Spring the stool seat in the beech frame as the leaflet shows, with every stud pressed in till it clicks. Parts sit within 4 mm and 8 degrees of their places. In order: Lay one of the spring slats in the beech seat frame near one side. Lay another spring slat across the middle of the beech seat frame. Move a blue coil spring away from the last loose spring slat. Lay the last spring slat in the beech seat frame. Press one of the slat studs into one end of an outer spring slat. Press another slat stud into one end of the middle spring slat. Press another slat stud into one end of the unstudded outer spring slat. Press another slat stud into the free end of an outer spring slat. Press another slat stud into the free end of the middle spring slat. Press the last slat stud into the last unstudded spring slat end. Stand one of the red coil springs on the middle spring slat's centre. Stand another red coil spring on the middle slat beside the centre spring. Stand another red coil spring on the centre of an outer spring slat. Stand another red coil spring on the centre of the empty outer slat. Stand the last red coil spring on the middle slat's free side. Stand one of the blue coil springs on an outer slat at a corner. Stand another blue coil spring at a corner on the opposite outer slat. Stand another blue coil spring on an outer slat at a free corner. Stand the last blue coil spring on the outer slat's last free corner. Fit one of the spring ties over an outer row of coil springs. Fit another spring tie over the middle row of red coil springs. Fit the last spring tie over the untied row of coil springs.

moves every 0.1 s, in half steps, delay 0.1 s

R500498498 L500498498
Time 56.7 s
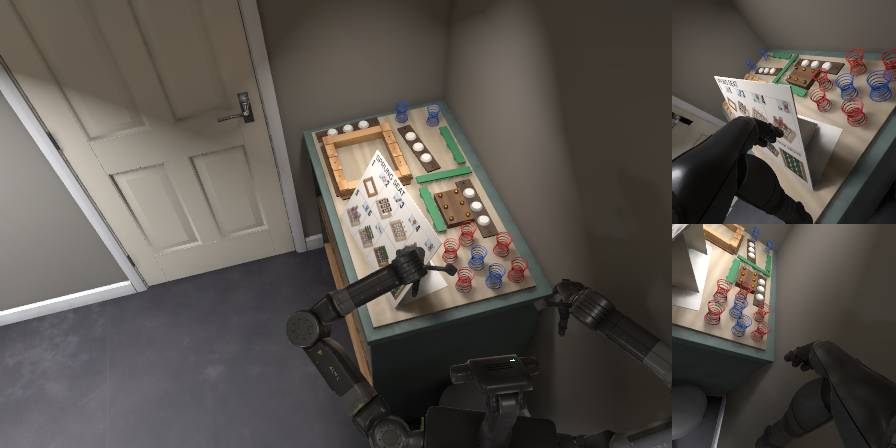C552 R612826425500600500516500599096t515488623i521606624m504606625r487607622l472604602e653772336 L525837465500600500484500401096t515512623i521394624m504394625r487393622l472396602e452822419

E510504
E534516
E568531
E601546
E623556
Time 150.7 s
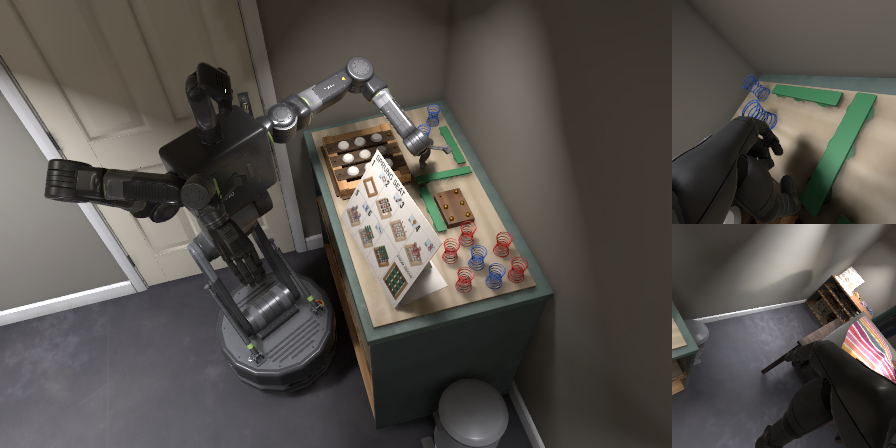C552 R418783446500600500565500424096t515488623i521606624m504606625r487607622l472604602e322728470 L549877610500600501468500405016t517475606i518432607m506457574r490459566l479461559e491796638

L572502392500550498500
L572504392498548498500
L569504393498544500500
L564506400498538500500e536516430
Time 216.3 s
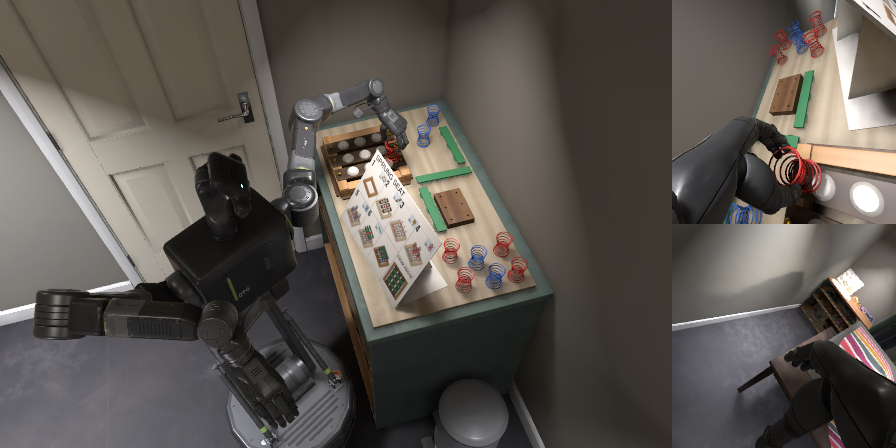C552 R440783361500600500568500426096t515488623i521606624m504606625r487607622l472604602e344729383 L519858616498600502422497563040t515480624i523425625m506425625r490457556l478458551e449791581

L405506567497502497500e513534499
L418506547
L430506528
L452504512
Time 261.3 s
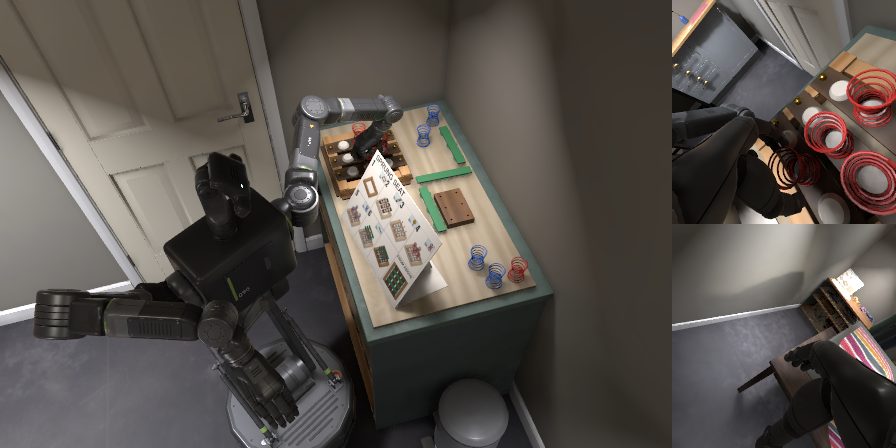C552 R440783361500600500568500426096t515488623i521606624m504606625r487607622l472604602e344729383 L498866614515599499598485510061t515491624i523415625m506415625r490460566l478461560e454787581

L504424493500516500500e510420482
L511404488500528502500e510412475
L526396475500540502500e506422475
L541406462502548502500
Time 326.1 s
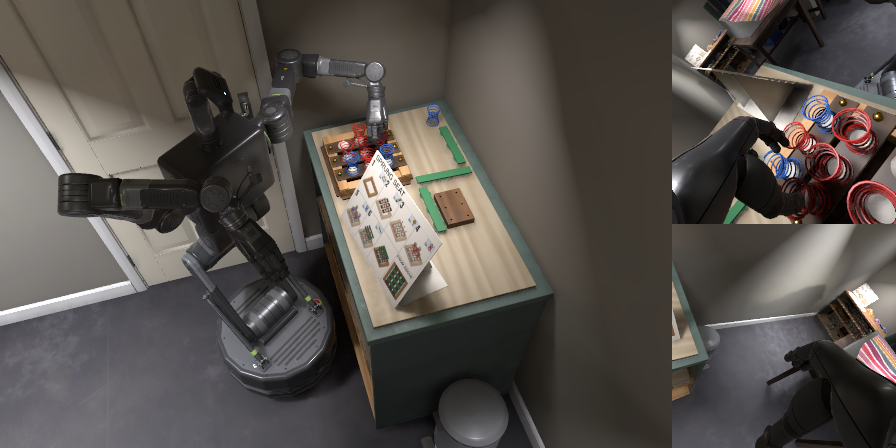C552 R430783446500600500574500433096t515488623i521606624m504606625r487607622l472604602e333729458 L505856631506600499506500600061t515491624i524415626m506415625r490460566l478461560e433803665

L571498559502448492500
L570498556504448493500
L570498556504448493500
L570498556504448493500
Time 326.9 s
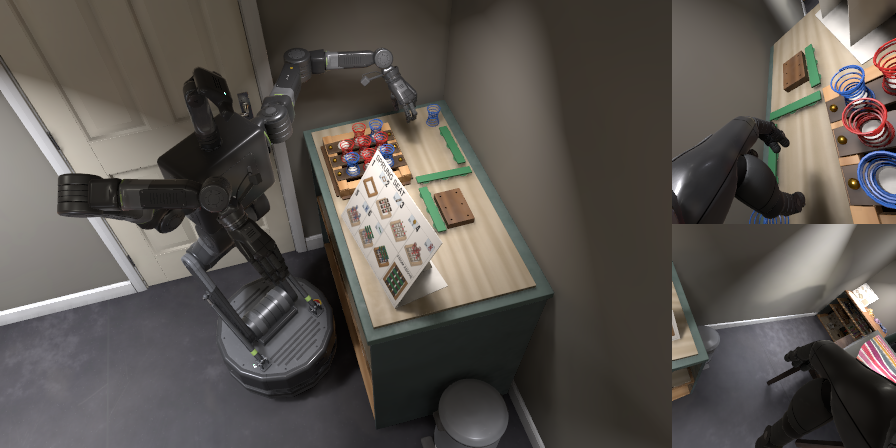C552 R430783446500600500574500433096t515488623i521606624m504606625r487607622l472604602e333729458 L534856656511599509439500579061t515491624i524415626m506415625r490460566l478461560e440802664

L578500559508448494500
L580504564508448494500
L584512565508448496500
L581524562508450496500
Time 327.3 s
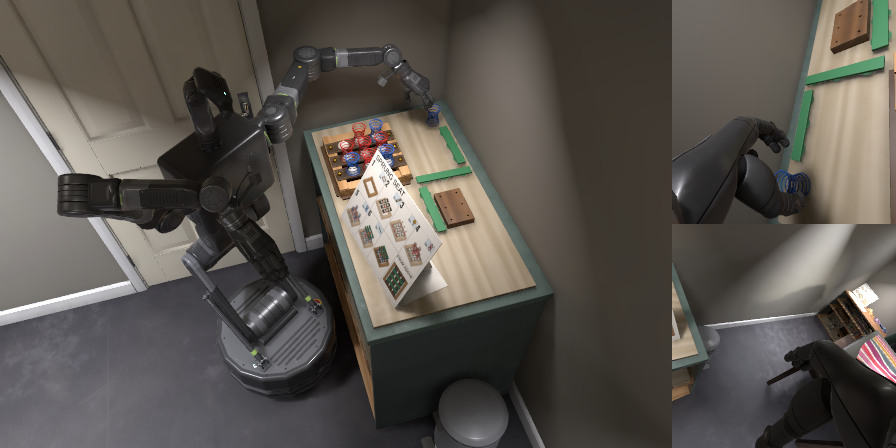C552 R430783446500600500574500433096t515488623i521606624m504606625r487607622l472604602e333729458 L549857669510598516415500553061t515491624i524415626m506415625r490460566l478461560e450799662

L573540555508454496500
L556552541507462498500
L534554524507472498500
L516542509507482498500
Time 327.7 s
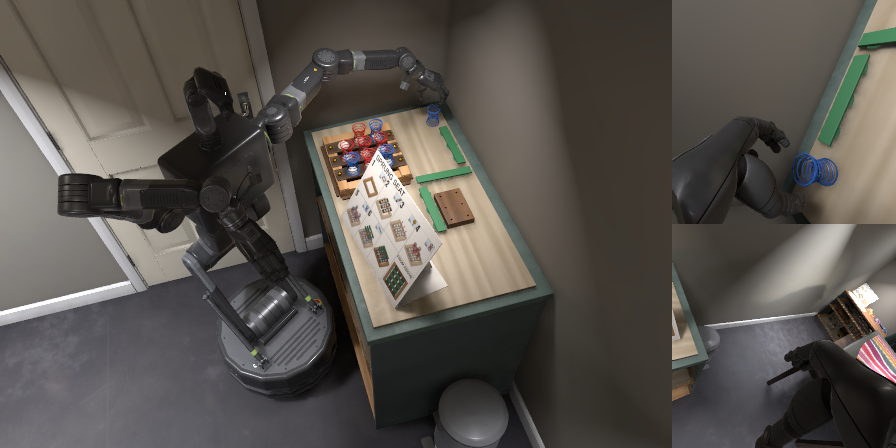C552 R430783446500600500574500433096t515488623i521606624m504606625r487607622l472604602e333729458 L562864681505597522403500524061t515491624i524415626m506415625r490460566l478461560e465799655

L504520501
hold
L499498496500500500500
hold
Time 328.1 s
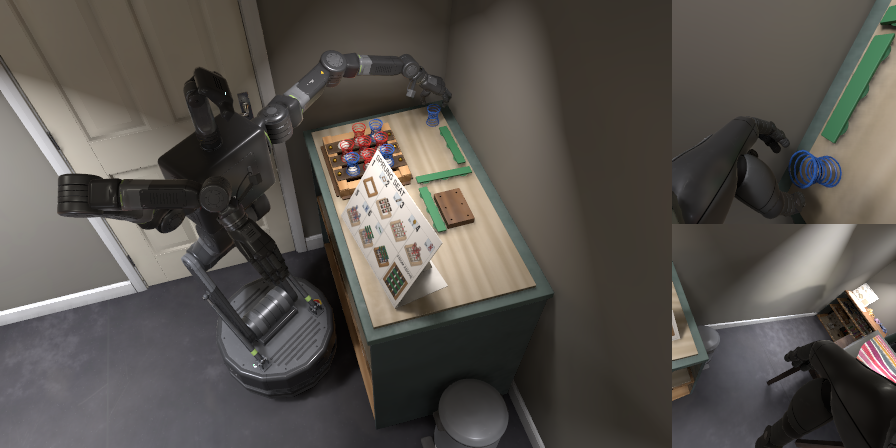C552 R430783446500600500574500433096t515488623i521606624m504606625r487607622l472604602e332729458 L565870683504597525401500516061t515491624i524415626m506415625r490460566l478461560e469800653

hold
L501516492
L499532489
L499536491500502500500
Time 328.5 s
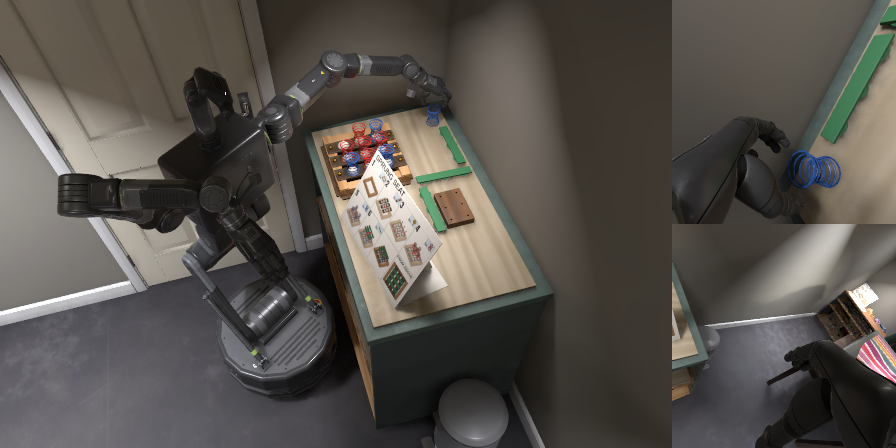C552 R430783446500600500574500433096t515488623i521606624m504606625r487607622l472604602e332729458 L565871682504597524401500516061t515491624i524415626m506415625r490460566l478461560e469800653

L499528496
L501518496
L499512497502500501500
hold
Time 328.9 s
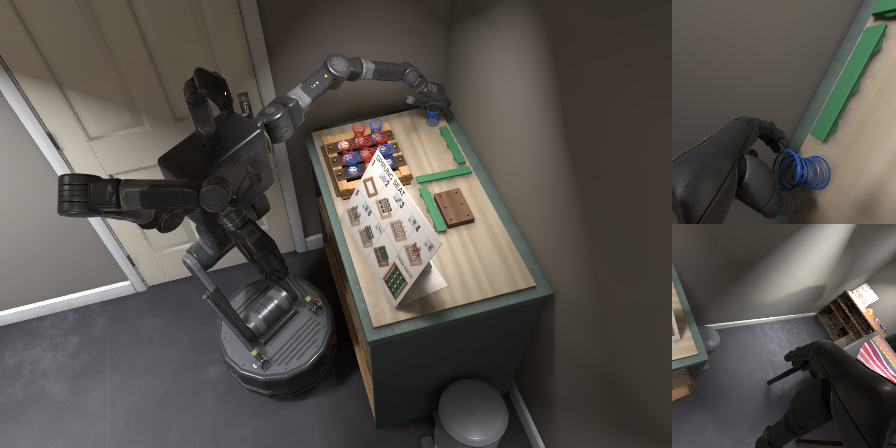C552 R430783446500600500574500433096t515488623i521606624m504606625r487607622l472604602e332729458 L565878682504597524401500517061t515491624i524415626m506415625r490460566l478461560e472802651

hold
L499498496
hold
hold
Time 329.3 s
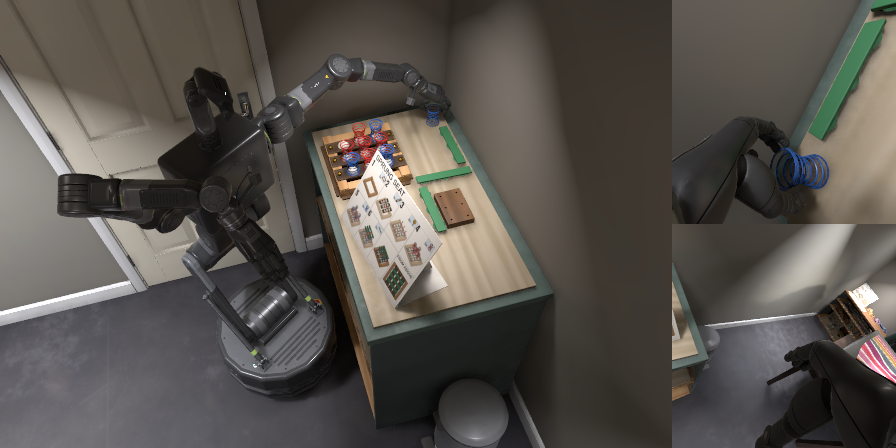C552 R430783446500600500574500433096t515488623i521606624m504606625r487607622l472604602e332729458 L565879682504597525401500517061t515491624i524415626m506415625r490460566l478461560e472802651

hold
Lt500494500i500505500m500505500
Lt500489500i500511500m500511500
Lt500488500i500512500m500512500
Lt500497500i499501500m500501500
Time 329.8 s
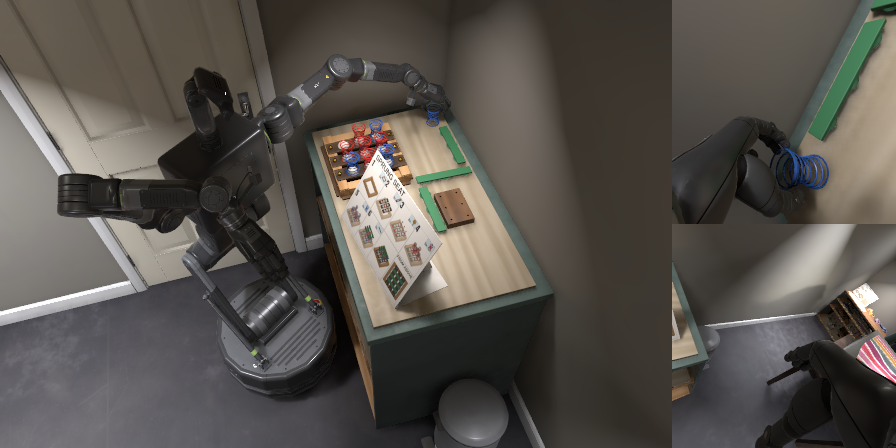C552 R430783446500600500574500433096t515488623i521606624m504606625r487607622l472604602e332729458 L565879682504597525401500517051t515486624i524420626m506420625r490460566l478461560e473802650

Lt500493499i499502499m500502499r500499498l501499498
Lt501487498i499504499m500505499r500500497
L499494496t501487498i500506499r500500497l501500497
L499492496t501487498i500508499m500508499r500500497l501500498
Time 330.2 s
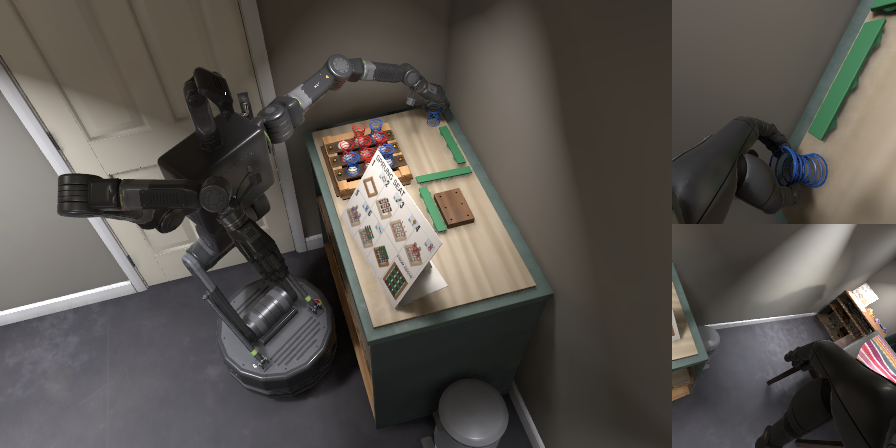C552 R430783446500600500574500433096t515488623i521606624m504606625r487607622l472604602e332729458 L565879682504597525401499517041t515480624i523424625m506424625r490460564l479460558e473802650

L497480495500498500500t501487497r500500497l500500498
L499462496500494500500i499508499r500500497l500500498
L492450498500490500500t501486497r500500497l500500498
L479446501500484500500r500499497l500499498
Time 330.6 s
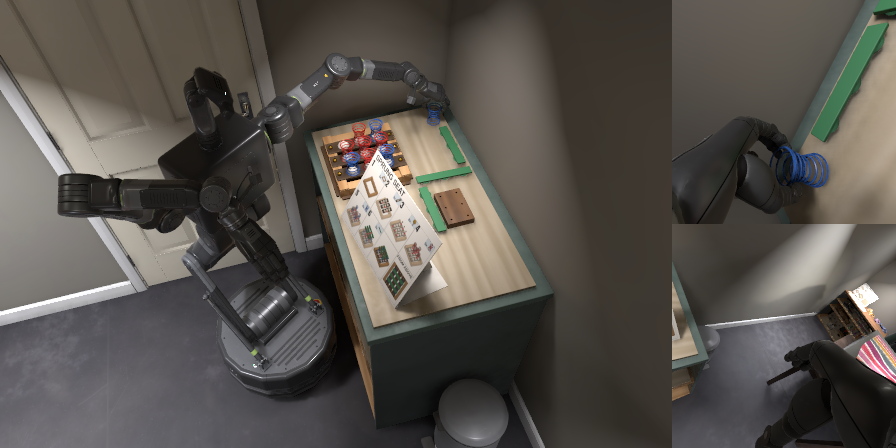C552 R430783446500600500574500433096t515488623i521606624m504606625r487607622l472604602e332729458 L565876682503597525401500515040t515480624i524426625m507425625r490460561l479460555e471801652

L463450503500478500500
L453458504500476500500r500499498l500499498e444472530
L445466501500474500500
L437472500500472500500
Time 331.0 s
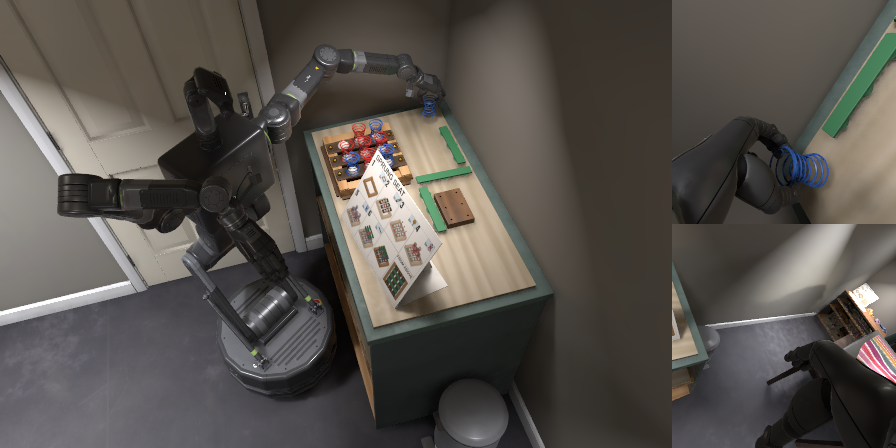C552 R430783446500600500574500433096t515488623i521606624m504606625r487607622l472604602e332729458 L559866683500597525400500502040t515480624i524425625m507425625r490459558l478459553e462795657

L432476501500470500500r500499499l500499499
L429478500500466500500
L422480500500462500500
L413482501500458500500r499499499
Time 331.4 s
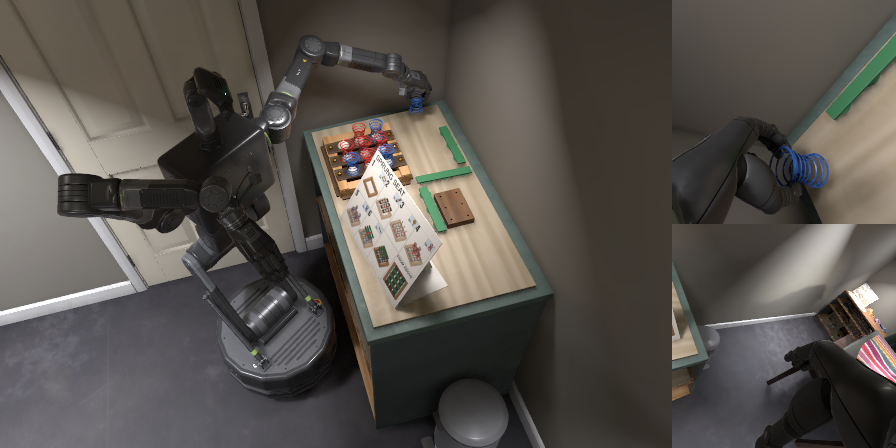C552 R430783446500600500574500433096t515488623i521606624m504606625r487607622l472604602e333729458 L545862684495597525402500482040t515480624i524425625m507425625r490458557l478458551e450787661

L407480501500454500500e435478512
L404480498497450501500
L403478494497448501500
L405474488499446502500
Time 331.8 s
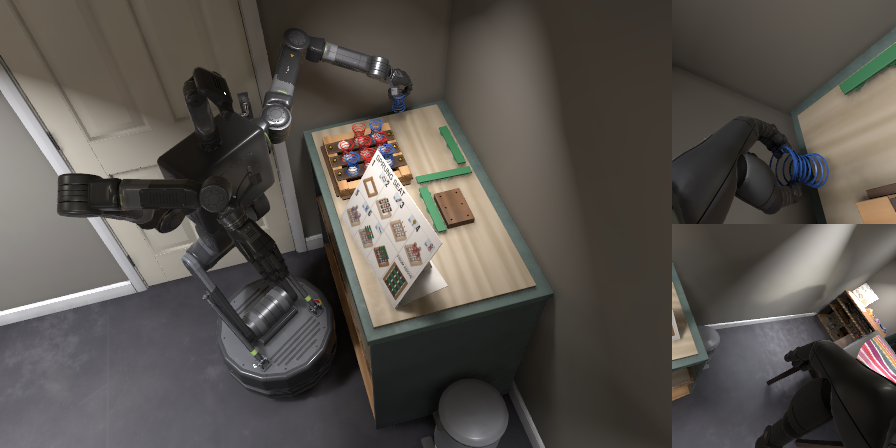C552 R430783446500600500574500433096t515488623i521606624m504606625r487607622l472604602e333729458 L527858684489597523412501453040t515480624i524425625m507425625r489457556l478458551e437782664

L413470482499448502500
L417468477499448502500
L421464472499448502500
L424460467499446502500
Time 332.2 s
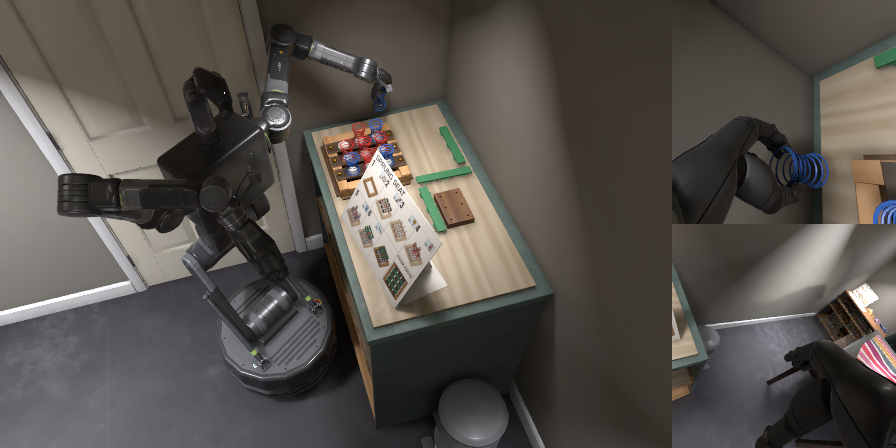C552 R430783446500600500574500433096t515488623i521606624m504606625r487607622l472604602e333729458 L509853681482597517434501425040t515480624i524425625m507425625r489457556l478458551e428777664

L429456460499446502500e478486495
L435454454499446502500
L442450445497448501500
L448446441497448503500
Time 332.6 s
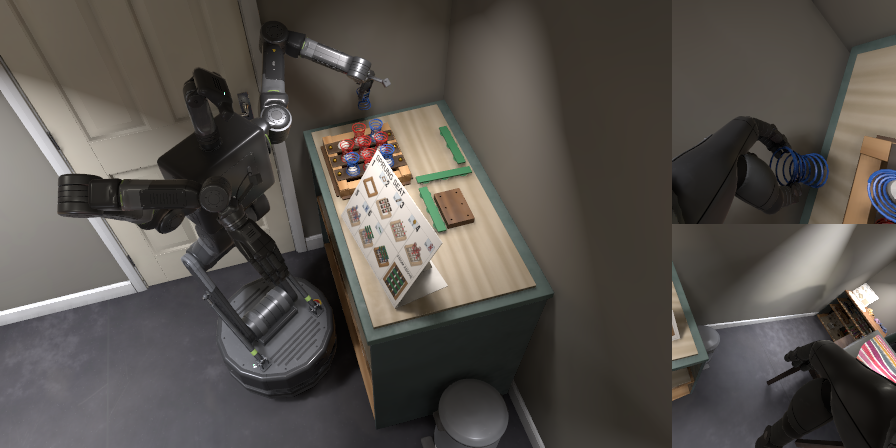C552 R430783446500600500574500433096t515488623i521606624m504606625r487607622l472604602e333729458 L495845674478597510465502406040t515480624i524426625m507425625r489457556l478458551e423774663

L450446433497446503500e511470491
L452448428499446504500e521442480
L453462424499448502500e525436475
L453486419497448501500e528444473
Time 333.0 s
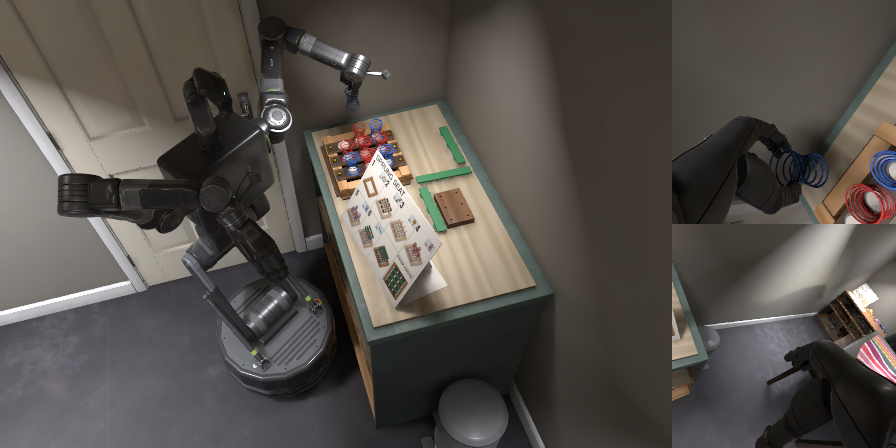C552 R430783446500600500574500433096t515488623i521606624m504606625r487607622l472604602e333729458 L484834662476597501500501400040t515480624i524426625m507425625r489457556l478458551e424767660

L457528425497448501500e537470485
L467570441497448503500t500486498m500508498e552496494
L478598459495450503500e567504494
L488604477497458501500e566514496
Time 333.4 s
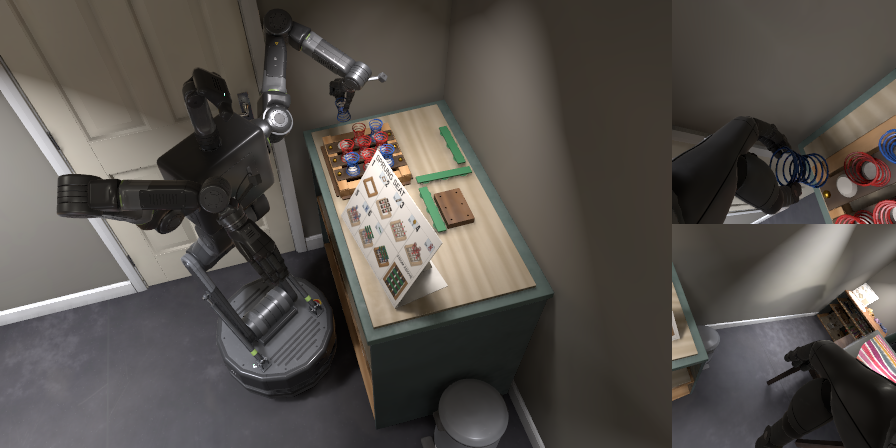C552 R430783445500600500574500433096t515488623i521606624m504606625r487607622l472604602e333729458 L476838648477597493534502406040t515480624i524426625m507425625r489457556l478458551e431760657

L493594489499468502500
L497578495500478500500
L499552497498486499500
L499522496
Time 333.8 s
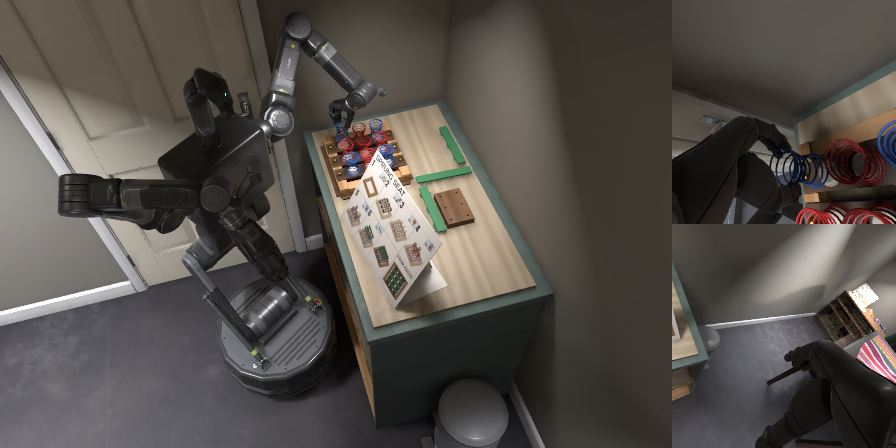C552 R430783446500600500574500433096t515488623i521606624m504606625r487607622l472604602e333729458 L474858646479597487556501417040t515480624i524426625m507425625r489457556l478458551e443764657

L499504496500498500500
hold
hold
hold
